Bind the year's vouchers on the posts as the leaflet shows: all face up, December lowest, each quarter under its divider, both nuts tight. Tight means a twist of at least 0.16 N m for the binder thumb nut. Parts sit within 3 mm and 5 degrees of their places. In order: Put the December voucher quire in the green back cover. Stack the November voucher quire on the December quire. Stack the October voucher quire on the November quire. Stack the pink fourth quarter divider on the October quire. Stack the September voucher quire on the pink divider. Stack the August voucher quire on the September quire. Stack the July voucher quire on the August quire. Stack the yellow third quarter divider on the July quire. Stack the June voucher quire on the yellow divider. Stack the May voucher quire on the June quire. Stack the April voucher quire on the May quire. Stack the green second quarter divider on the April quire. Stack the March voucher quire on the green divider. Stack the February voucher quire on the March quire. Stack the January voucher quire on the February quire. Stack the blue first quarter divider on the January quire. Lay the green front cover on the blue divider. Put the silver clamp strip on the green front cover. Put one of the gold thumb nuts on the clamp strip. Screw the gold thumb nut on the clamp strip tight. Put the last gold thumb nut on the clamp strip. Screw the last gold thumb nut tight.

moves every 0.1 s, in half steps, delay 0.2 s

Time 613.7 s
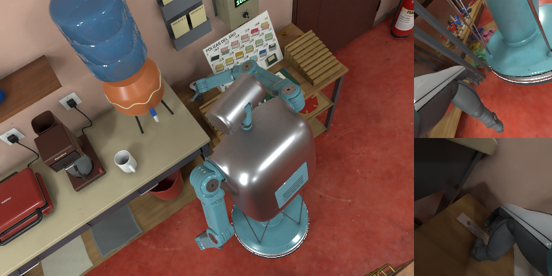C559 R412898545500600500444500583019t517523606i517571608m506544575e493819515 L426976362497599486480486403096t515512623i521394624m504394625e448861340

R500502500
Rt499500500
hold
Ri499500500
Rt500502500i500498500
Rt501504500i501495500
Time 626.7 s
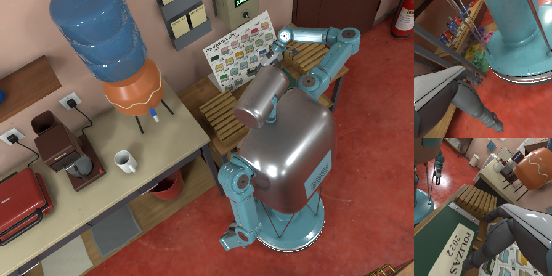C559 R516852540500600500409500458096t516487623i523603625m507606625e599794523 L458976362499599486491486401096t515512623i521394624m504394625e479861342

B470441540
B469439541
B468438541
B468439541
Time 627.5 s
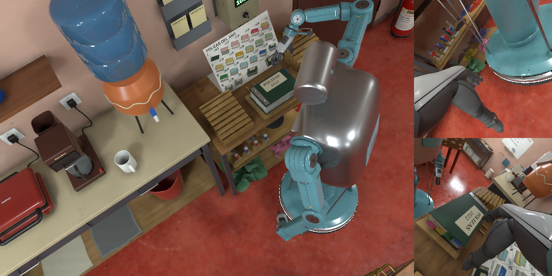C559 R536852560500600500423500437096t516487623i523603625m507606625e620794563 L524976373502599486516486402096t515512623i521394624m504394625e548861359

B476454531
B479459528
B482465524
B484472520
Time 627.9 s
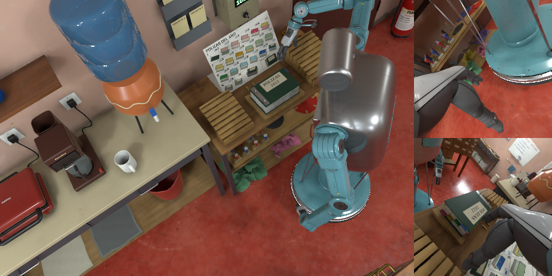C559 R542852570500600500430500429096t516487623i523603625m507606625e626794583 L550976383503599486526486404096t515512623i521394624m504394625e577861371

B488479515
B492486510
B496493505
hold
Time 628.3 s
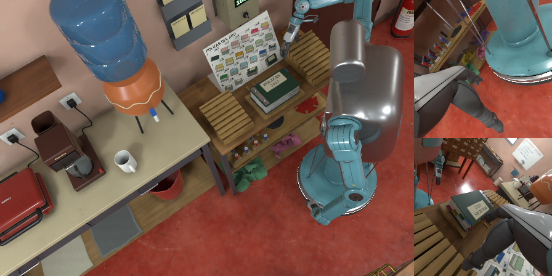C559 R545852576500600500434500425096t516487623i524603625m507606625e629794594 L563976389504599487531486406096t515512623i521394624m504394625e593861380

hold
hold
hold
hold
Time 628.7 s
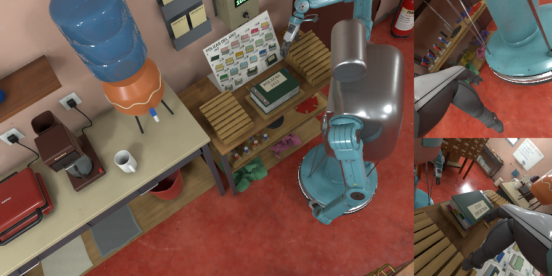C559 R545852576500600500434500425096t516487623i524603625m507606625e629794596 L564976389504599487532486406096t515512623i521394624m504394625e595861381

hold
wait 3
R505502514500510500500t500512502i500495500m500494500
R511504527500520500500t500517502i500489500m500489500
R516506541500530500500t500516501m500488500
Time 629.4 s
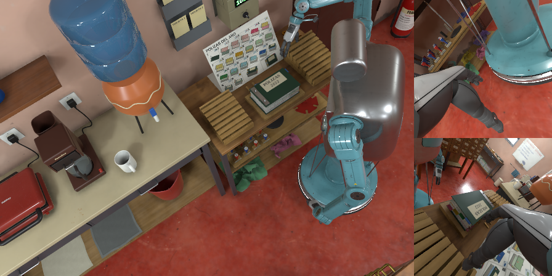C559 R545852576500600500434500425096t516488623i524603625m507606625e629794596 L564976389504599487532486406096t515512623i521394624m504394625e595861381

R518506547500536500500t500512500i500494498m500488500
R521506550500538500500t499512500i500493499m500488500
R521506552500538500500t499512500i500488500m500488500
R521506552500538500500t500506500i500487500m500488500
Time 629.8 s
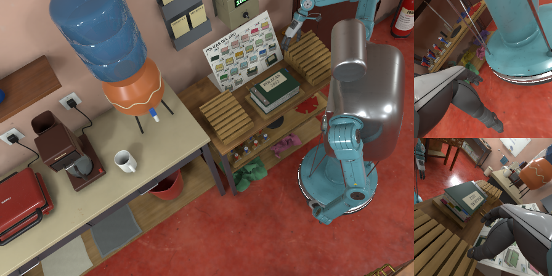C559 R549853585500600499418500442068t516507624i523591625m507591625e635793594 L564976389504599487532486406096t515512623i521394624m504394625e595861381

R521506552502540500500t500503500i500494500m500495500
R521506552502540500500t500502500i500495500m500495500
R521506550500538500500t500502500
R521508550500538500500t500503500e521500488
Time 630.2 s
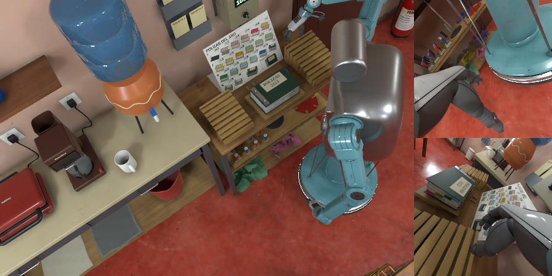C559 R554855596500600500405500468048t515516625i523579625m507579625e642792590 L564976389504599487532486406096t515512623i521394624m504394625e595861381

R519508552502538500500t500501500e521502488
R519506552502538500500t500504500i500498500m500497500
R521506550500538500500t501500500i501500500m500499500
R521506550500538502500t500499500
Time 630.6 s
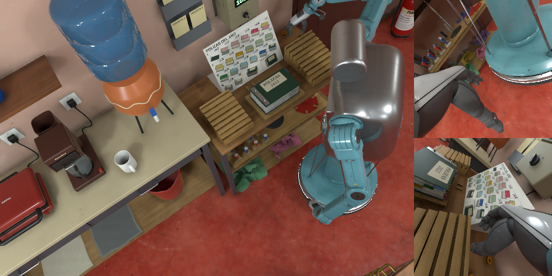C559 R558856607500600500400500496042t515518625i523576625m507576625e647792588 L564976389504599487532486406096t515512623i521394624m504394625e595861381

R521508552500540500500
R521508552502540500500
R521506550502538500500
R521506550500538500500
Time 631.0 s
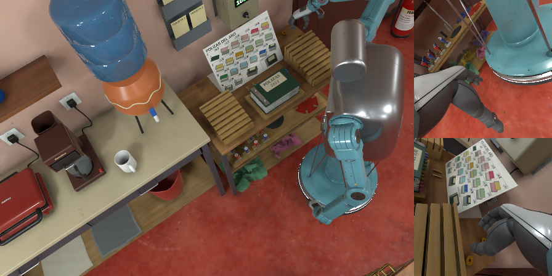C559 R562858618500600499403500525042t515518625i524576625m507575625e649790586 L564976389504599487532486406096t515512623i521394624m504394625e595861381

R519512550500538500500
R518534547502534500500
R516554539502530500500e483512512
R510560523500518500500
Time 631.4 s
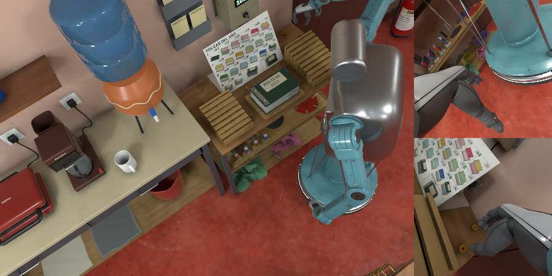C559 R567860629500600499414500551042t515518625i524576625m507575625e649789586 L564976389504599487532486406096t515512623i521394624m504394625e595861381

R503552508
R502532500
hold
R500500500
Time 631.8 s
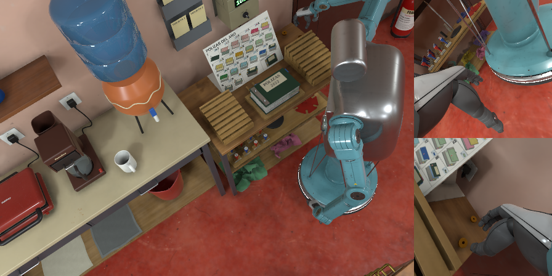C559 R568872633500600499420500559042t515518625i524576625m507575625e645791589 L564976389504599487532486406096t515512623i521394624m504394625e595861381

hold
hold
hold
R498500500
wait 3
R500514500
R500532498
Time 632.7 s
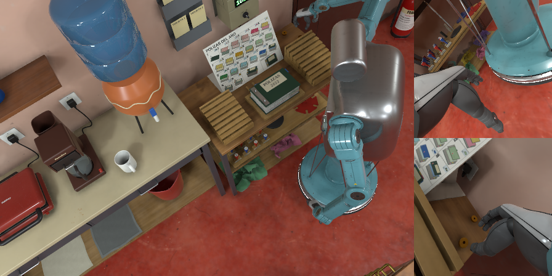C559 R568872633500600500420500559042t515518625i524576625m507575625e645791589 L564976389504599487532486406096t515512623i521394624m504394625e595861381

R500548498
R500556500
R500560500
R500556500
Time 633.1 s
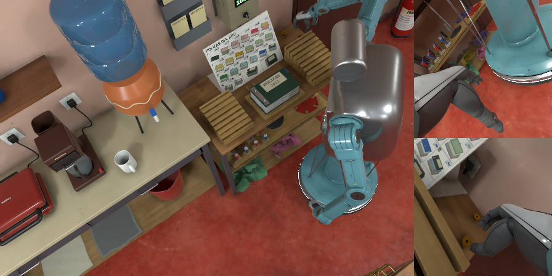C559 R568878633500600500420500559042t515518625i524576625m507575625e642792591 L564976389504599487532486406096t515512623i521394624m504394625e595861381

R500546500
R500536500
R500526500
R500518500
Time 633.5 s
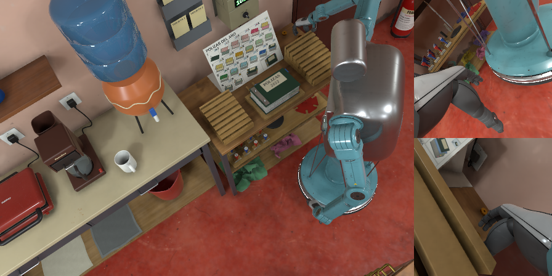C559 R568890633500600500420500559042t515518625i524576625m507575625e636795593 L564976389504599487532486406096t515512623i521394624m504394625e595861381

R500510500
hold
hold
hold
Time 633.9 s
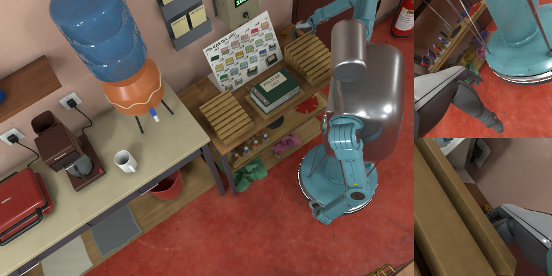C559 R568894633500600500420500559042t515518625i524576625m507575625e634796594 L564976389504599487532486406096t515512623i521394624m504394625e595861381

Rt500506500i500495500m500494500
Rt500512500i500489500m500489500
Rt500512500i500488500m500488500
Rt500503500i499497500m500499500
Rt500504498i499500499m500498498
Rt501511497i499498499m499495498
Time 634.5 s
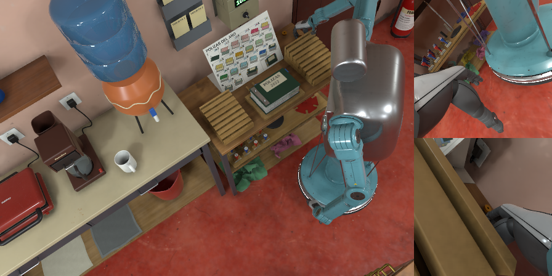C559 R568894633500600500420500559024t515527625i524566625m507566626e634796594 L564976389504599487532486406096t515512623i521394624m504394625e595861381

Rt501514496i499494498m499493497
hold
R498488500t500510498m500493498
R498470500t500508498i500496499m500494498
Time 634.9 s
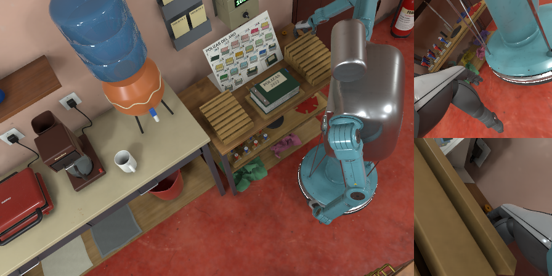C559 R568894633500600500420500559023t515529624i524566625m506566625e634796594 L564976389504599487532486406096t515512623i521394624m504394625e595861381

R500450500m500494499
R500432500e539486484
R500422500e542482480
R500418498e538480480
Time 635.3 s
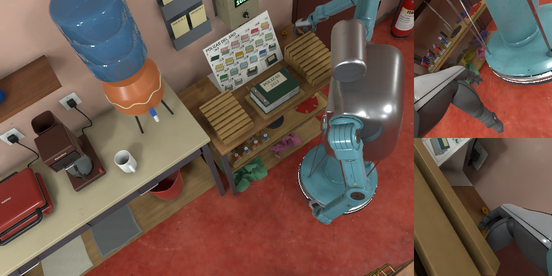C559 R568888633500600500420500560023t515528624i524566625m506566625e637794593 L564976389504599487532486406096t515512623i521394624m504394625e595861381

R500420496t500510498m500494498e531482483
R497418494500498500500t500511497i499495499m500494497e529486483
R494426478500490500500t501513497m500493497e529490483
R488436453500480500500t501514496i499494499e530492481
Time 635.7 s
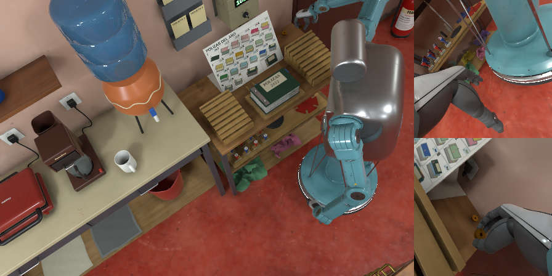C559 R568871633500600500420500559023t515528624i524566625m506566626e645790589 L564976389504599487532486406096t515512623i521394624m504394625e595861381

R483452429500472500500
R480470415500466500500
R478484410498462500500
R477488408498462500500
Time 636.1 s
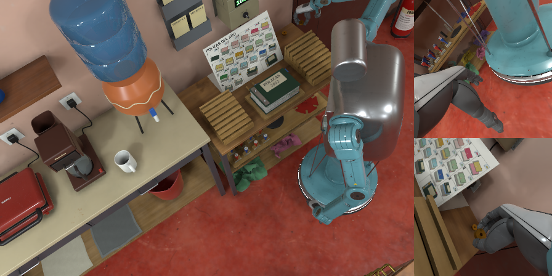C559 R566858624500600500413500549022t515528624i524565625m506566625e651788585 L564976389504599487532486406096t515512623i521394624m504394625e595861381

R475490408498462500500e500502500
R472490410498462500500e494506505
R466492413498460500500t500511497i499495499e485506511
R460494415500460500500t500512496e472508519
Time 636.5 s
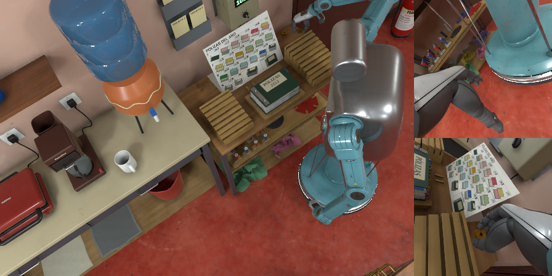C559 R561854604500600500403500523022t515529624i524565625m506566625e652787584 L564976389504599487532486406096t515512623i521394624m504394625e595861381

R454496418500462500500t500508498i499496499m500495498
R449498422498462500500
R443500425498462500500
R437502427500462500500t500509498i500497499
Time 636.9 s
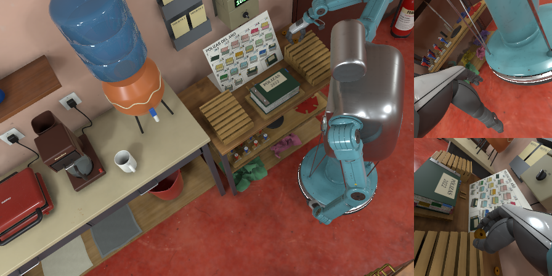C559 R553853586500600501400500494022t515528624i523565625m506566625e647789588 L564976389504599487532486406096t515512623i521394624m504394625e595862381

R433502430500462500500
R433504430500462500500
R431504430500462500500
R431504430498462500500e397518516
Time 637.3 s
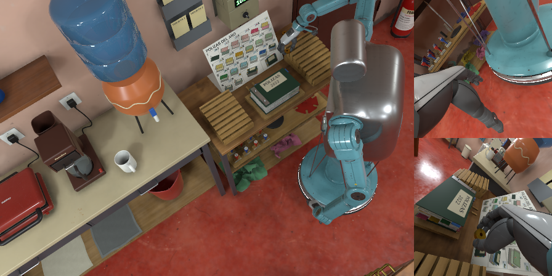C559 R540853571500600500406500466023t515528624i524565625m506566625e631793595 L564976389504599487532486406096t515512623i521394624m504394625e595861381

R431502432498462500500
R431502432500462502500t501510498i499496499m500494498
R431506430500462502500t501512497
R431504430500462500500t501513497i499495499m500493498
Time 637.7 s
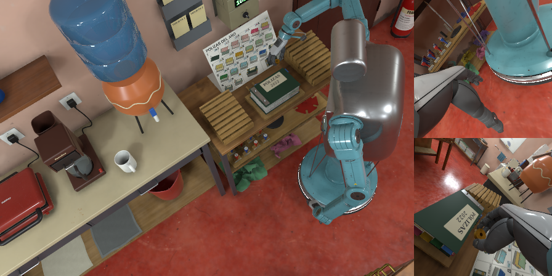C559 R525854556501600500419500441023t515528624i524565625m506566625e609797599 L564976389504599487532486406096t515512623i521394624m504394625e595861381

R431502430500462500500t501514496m500492497
R431504432500462502500i499494498
R434506434500464502500
R436510434500466500500
